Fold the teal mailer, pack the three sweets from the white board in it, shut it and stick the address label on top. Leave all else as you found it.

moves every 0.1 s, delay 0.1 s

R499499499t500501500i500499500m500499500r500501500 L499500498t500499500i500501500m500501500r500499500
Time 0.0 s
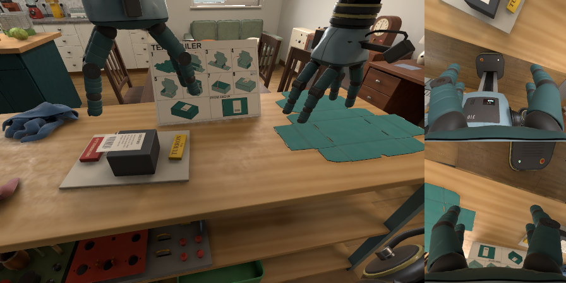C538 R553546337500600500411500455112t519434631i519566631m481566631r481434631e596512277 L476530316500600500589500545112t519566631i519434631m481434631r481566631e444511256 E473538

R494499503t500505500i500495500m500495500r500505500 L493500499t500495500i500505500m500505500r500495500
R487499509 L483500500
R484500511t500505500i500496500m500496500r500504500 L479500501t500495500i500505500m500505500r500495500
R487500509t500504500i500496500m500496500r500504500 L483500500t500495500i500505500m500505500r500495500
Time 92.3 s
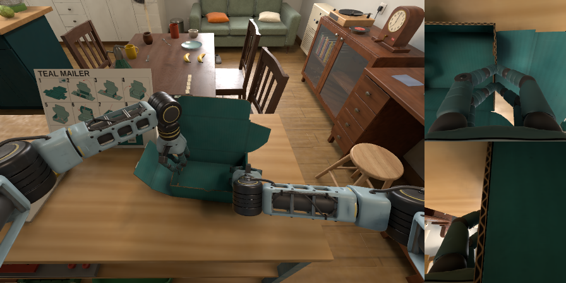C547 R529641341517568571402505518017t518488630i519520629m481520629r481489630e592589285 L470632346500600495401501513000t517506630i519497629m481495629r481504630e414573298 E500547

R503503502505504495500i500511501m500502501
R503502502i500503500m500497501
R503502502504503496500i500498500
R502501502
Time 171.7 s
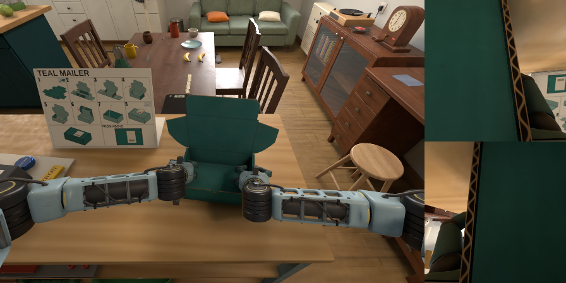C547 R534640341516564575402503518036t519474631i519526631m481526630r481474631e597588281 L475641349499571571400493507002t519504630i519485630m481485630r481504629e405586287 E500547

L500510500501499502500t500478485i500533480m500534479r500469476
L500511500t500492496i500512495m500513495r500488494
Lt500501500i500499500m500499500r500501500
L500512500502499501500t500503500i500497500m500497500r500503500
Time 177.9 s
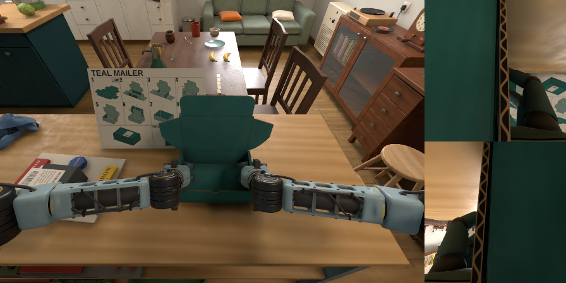C547 R532638344502567574400501502003t519492628i519511629m481510629r481491628e601584279 L474638344501569572400500501002t519509628i519491628m481490629r481509628e401585283 E500547

B501558501
B500550501
B500542501
B500532501
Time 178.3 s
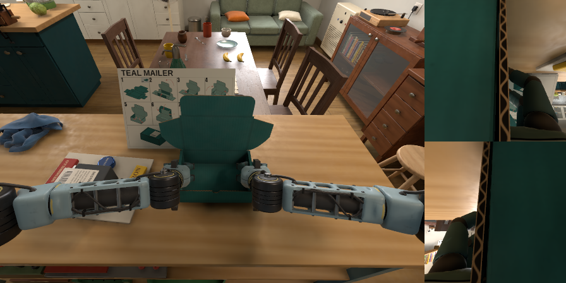C547 R532638344503567574400501502003t519492628i519511629m481510629r481491628e600584279 L474638344501569572400500501002t519509628i519491628m481490629r481509628e401585283 E500547

B501522500
B501511500
hold
hold
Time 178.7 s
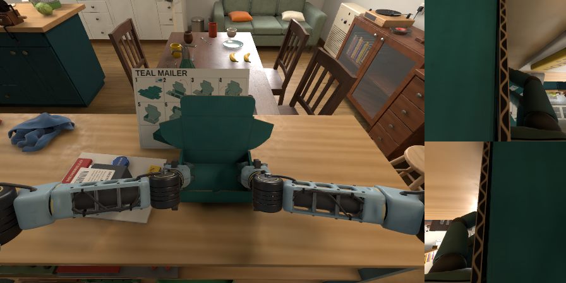C547 R532638344503567574400501502003t519492628i519511629m481510629r481491628e602584279 L474638344501569572400500501002t519509628i519491628m481490629r481509628e403585283 E500547

hold
Lt500477487m500539467
hold
hold
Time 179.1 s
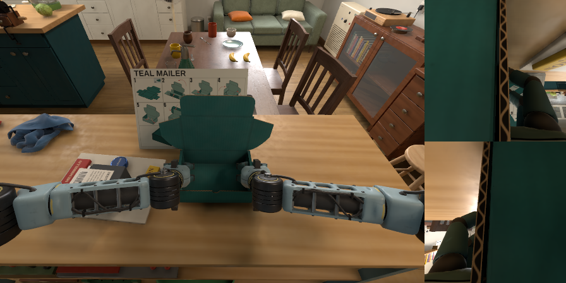C547 R532638344502567574400501502003t519492628i519511629m481510629r481491628e601584279 L473638344501569572400500501002t519509628i519491628m481490629r481509628e401585283 E500547

hold
hold
R500499499499500500500t500514493i500474485m500474484r500525484 L500499499500500500500t500486493i500523486m500527483r500476485
R500499499498500500500t500502499i500495498m500495498r500505498 L500499499499500500500t500498499i500504498m500505498r500496498
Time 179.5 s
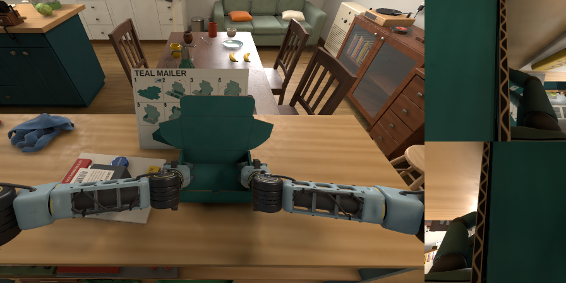C547 R532638344502567574400501502003t519492628i519511629m481510629r481491628e601584279 L474638344501569572400500501002t519509628i519491628m481490629r481509628e401585283 E500547

R499498499497499501500t500498500i500502500m500502500r500498500 L500498499t500502500i500498500m500498500r500502500
R500498498496499501500t500497500i500504500m500504500r500496500 L500498499499500500500t500504500i500497500m500496500r500504500
R500496498496499501500t500492500i500508500m500508500r500491500 L500497499498500500500t500508501i500492501m500491500r500509501
R500493498493500501500t500481502i500518501m500518501r500481501 L500494499495500500500t500518502i500482502m500482501r500518502
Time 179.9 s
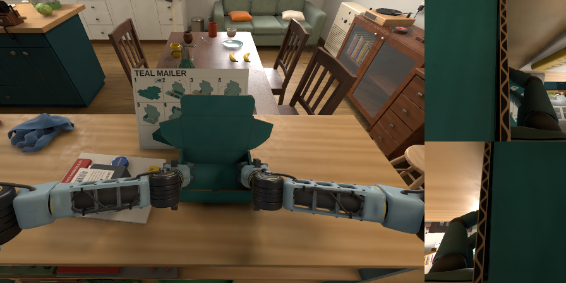C547 R532638344502569573400501502008t519489628i519514629m481513630r481489629e601583279 L474638344501570571400500501008t519512628i519488628m481487629r481512629e401585283 E500547

R500482499483500500500m500515501r500483502 L500482499485500500500i500483502m500485501r500516502
R500469499472500500500i500510501 L500469499473500500500t500510502i500488502
R500457497464500500500t500496501m500504501r500495501 L500456497464500500500i500495501m500496501
R501450492460500501500t500504501i500496501m500496501r500504501 L498450494460501500500t500506501i500493501m500493501r500507501
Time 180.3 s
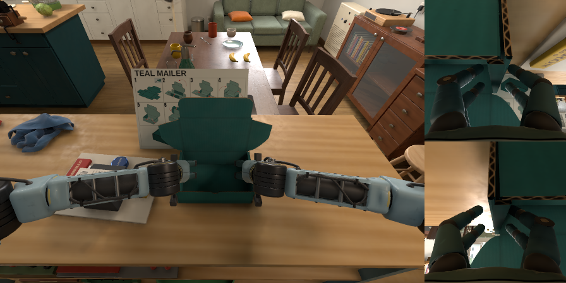C547 R532633343502581559400500502042t519471630i519529630m481529630r481471630e601578283 L473633344500581559400500501042t519529631i519471631m481472630r481528631e402580287 E500547

R510449483466499501500t500504501i500496501m500496501r500504501 L482457493461504502500t500512500i500488500m500488500r500512500
R523452474474499501500t500505500m500495500r500504500 L461469493465509504500m500489500r500511500
R537457466484499500500t500504500i500495500m500496500r500504500 L439483494470513505500
R546461461490499500500t500505498i500493498m500493498r500507498 L429494495474514506500
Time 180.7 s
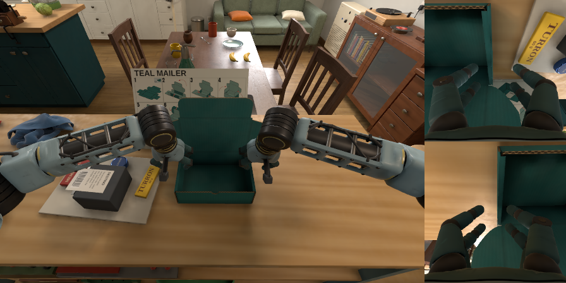C547 R536619338500596528400500502035t519475631i519526631m481525631r481475631e603570283 L467622342499597523400497506062t519540631i519461631m481462631r481539631e401572288 E500547

R551463459493500500500t500514495i500478492m500478492r500522492 L438504496480512505500
R553465458494500500500t500505499i500493498m500493498r500507498 L455511498486509504500
R554466459494500499500t500497502i500504502m500504502r500496502 L475511499
R551468461495500499500i500510504m500511504 L488508499
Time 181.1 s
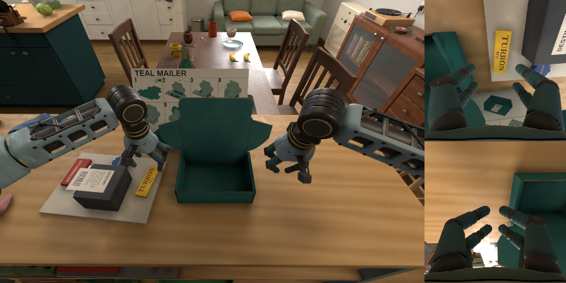C547 R551607326499598522400499501012t519485629i519513627m481512628r481488627e616564270 L449623341496600503402495519065t519541631i519459631m481460631r481540631e396571286 E500547

R538476470496500499500
R522485481
hold
hold
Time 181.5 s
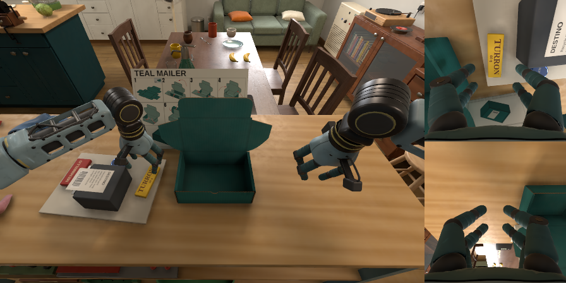C547 R562600317500598519400499501027t519478631i519521631m481521631r481479631e621560260 L447624341495600501402495521066t519541631i519459631m481460631r481540631e396571286 E500547

hold
hold
hold
hold
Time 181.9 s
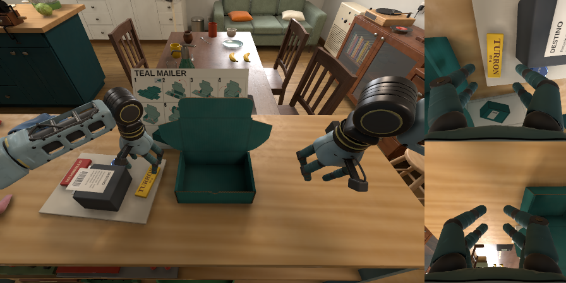C547 R562600317500598518400500501027t519478631i519522631m481522631r481478631e621560260 L447624341495600501402495520066t519541631i519459631m481460631r481540631e396571285 E500547

L500499498
R500499499
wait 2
L499516499500501500500t500496500i500506500m500506500r500494500
L498533499500502500500t500487499i500519498m500519498r500481498
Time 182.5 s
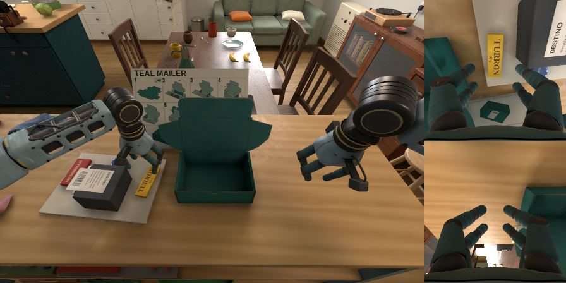C547 R562600317500598518400500501027t519478631i519522631m481522631r481478631e621560260 L447624341495600501402495520066t519541631i519459631m481460631r481540631e396571285 E500547

L498546499t500493500i500510500m500510500r500490500
L498547499500502500500t500501500i500497500m500497500r500503500e504512499
L499541498i500491501e504511499
L499532498
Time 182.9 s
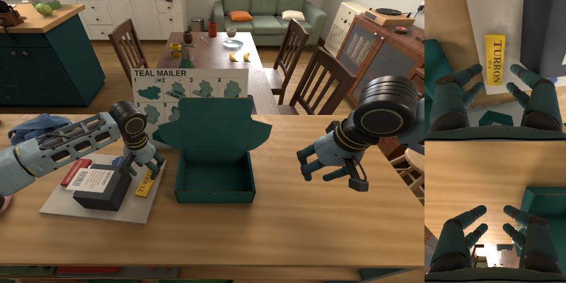C547 R562600317500598518400500501027t519478631i519522631m481522631r481478631e621560260 L446637341495600501403495522051t519535631i519467631m481468631r481532631e397575285 E500547

L499520498
Lt500501500
L499504499
Lt500494500i500506500m500506500r500494500
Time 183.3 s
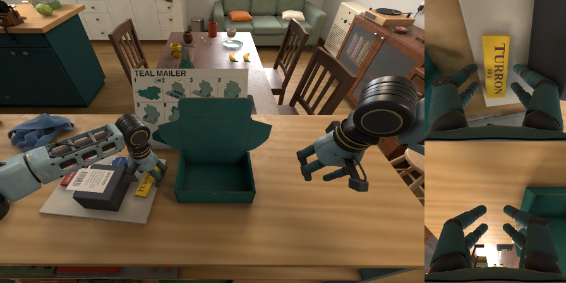C547 R562600317500598518400500501027t519478631i519522631m481522631r481478631e621560260 L446644341494600501403494523059t519537631i519462631m481463631r481538631e397577285 E500547

Lt500488500i500512500m500512500r500488500
Lt500488500i500512500m500512500r500488500
Lt500490500i500504500m500511500r500489500
Lt500496499i500513497m500509498r500491498
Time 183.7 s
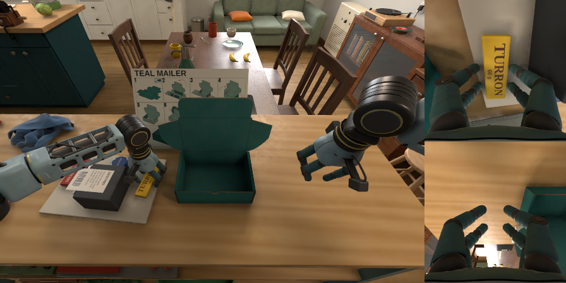C547 R562600317500598518400500501027t519478631i519522631m481522631r481478631e621560260 L446644341495600501403495523045t519528631i519467632m481471631r481529631e398577284 E500547

Lt500486494i500532489m500526490r500475490
Lt500475488i500548476m500542477r500460478
Lt500474487i500550472m500545473r500458475
Lt500475489i500545475
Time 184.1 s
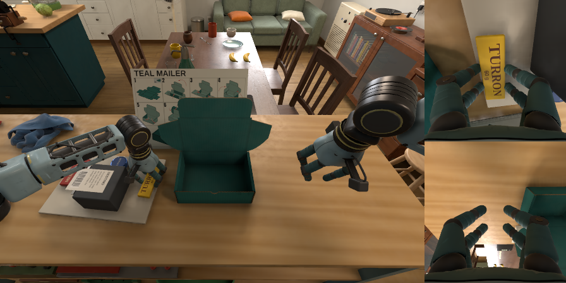C547 R562600317500598518400500501027t519478631i519522631m481522631r481478631e621560260 L446644341495600501403495523034t519522629i519472631m481474631r481524630e397577284 E500547

hold
hold
hold
hold
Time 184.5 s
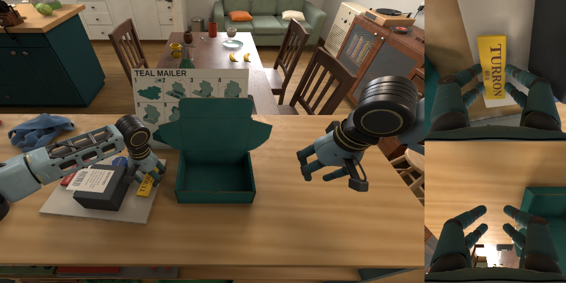C547 R562600317500598518400500501027t519478631i519522631m481522631r481478631e621560260 L446644341495600501403495523033t519522629i519473631m481475630r481524630e398577284 E500547

L500487499
L500473499
L500456499
L501445499
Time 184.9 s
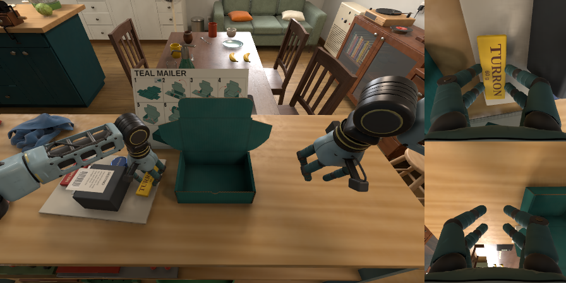C547 R562600317500598518400500501027t519478631i519522631m481522631r481478631e621560260 L446640341495600501403495523033t519522629i519473631m481475630r481524630e397575284 E500547

L507438498500499500500
L516438498500498500500
L537453496500496500500
L557472495499494500500e535493528
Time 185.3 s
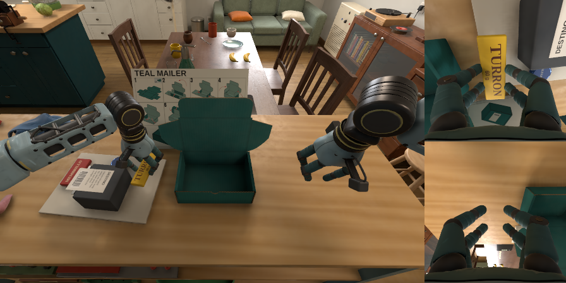C547 R562600317500598518400500501027t519478631i519522631m481522631r481478631e621560260 L448624341495600502403495522033t519522629i519473631m481475630r481524630e396571286 E500547

L573490496499493500500
L580501497499492500500
L583507498500492500500
L584509498500492500500
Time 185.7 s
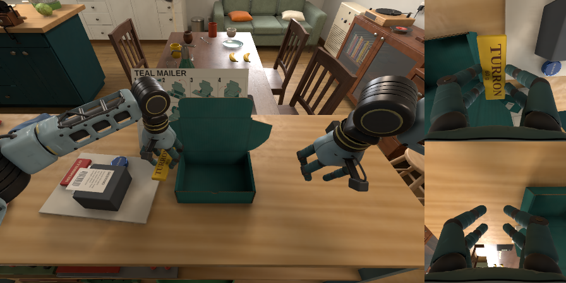C547 R562600317500598518400500501027t519478631i519522631m481522631r481478631e621560260 L467618340495600500401495515033t519522629i519473631m481475630r481524630e408569294 E500547

L583510499501492499500
L583510500501492499500
L583511502501493499500
L579510505501494499500
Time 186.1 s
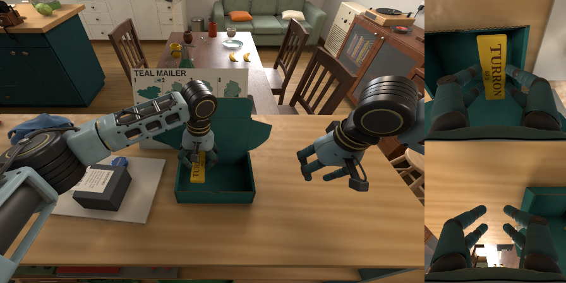C547 R562600316500598518400500501027t519478631i519522631m481522631r481478631e621560260 L496621340494600499400494506033t519522629i519473631m481475630r481524630e436571301 E500547

L558507504501496499500
L533503502
L513501500502499499500
hold
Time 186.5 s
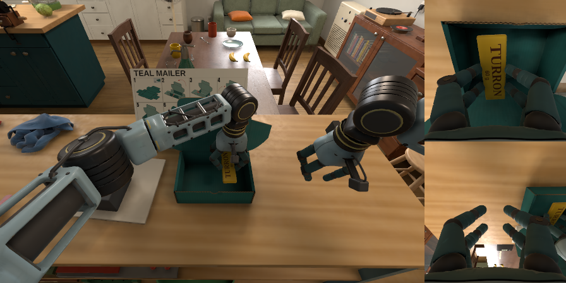C547 R562600316500598518400500501027t519478631i519522631m481522631r481478631e620560260 L512623341494600499400494502033t519522629i519473631m481475630r481524630e450571301 E500547

hold
hold
Lt500476489m500544472
hold
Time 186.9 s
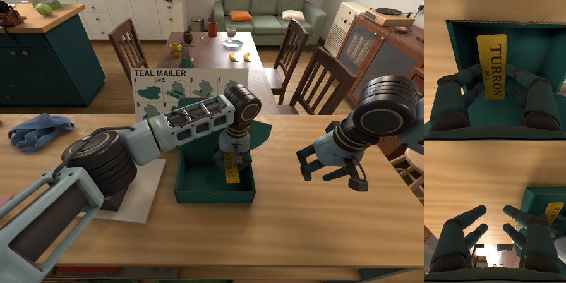C547 R562600317500598518400500501027t519478631i519522631m481522631r481478631e621560260 L514624341495600500400495501033t519522629i519473631m481475630r481524630e451571301 E500547

L498509499
L497526500e502509497
L497542501e506513496
L498551501
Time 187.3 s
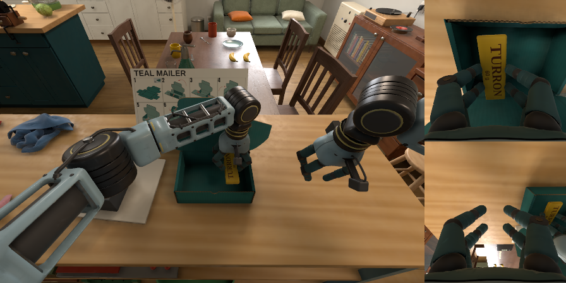C547 R562600317500598518400500501027t519478631i519522631m481522631r481478631e621560260 L514628341495600500400495501033t519522629i519473630m481475630r481524630e452573300 E500547

L498549501
L498541500
L498529499t500488496i500525491m500525490r500476491
L499517499t500499500i500500501m500499500r500499500
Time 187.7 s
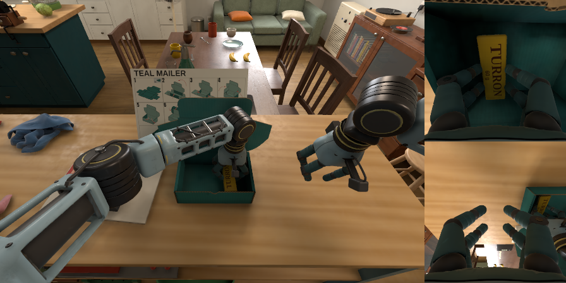C547 R562600316500598518400500501027t519478631i519522631m481522631r481478631e621560260 L513641342494600500400494501033t519522629i519473630m481475630r481524630e453577298 E500547

L499507499t500502500i500498500m500498500r500502500
Lt500504500i500496500m500496500r500504500
Lt500507500i500495499m500495500r500506500
Lt500508501m500495500r500507500
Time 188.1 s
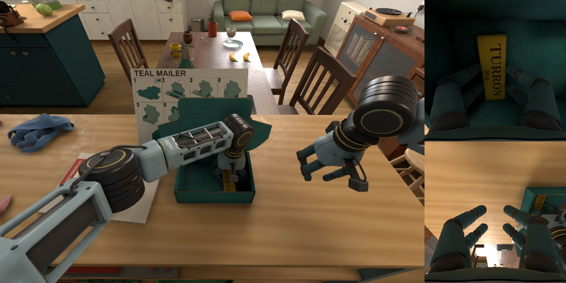C547 R562600317500598518400500501027t519478631i519522631m481522631r481478631e621560260 L513646342495600500400495501039t519525629i519469631m481471630r481527630e454579298 E500547

Lt500506502i500499500m500497501r500505501
hold
hold
hold
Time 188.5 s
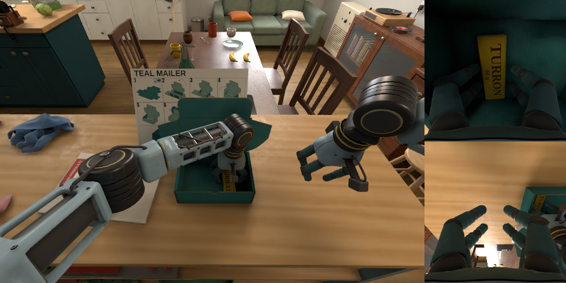C547 R562600317500598518400500501027t519478631i519522631m481522631r481478631e621560260 L513646342495600500400495501049t518533631i519467631m481467631r481533631e454579298 E500547

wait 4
R498499499 L498500499
hold
hold
hold
L498484499
L498467499t500506500i500494500m500494499r500506500
L495448499t500513500i500487500m500487499r500513500
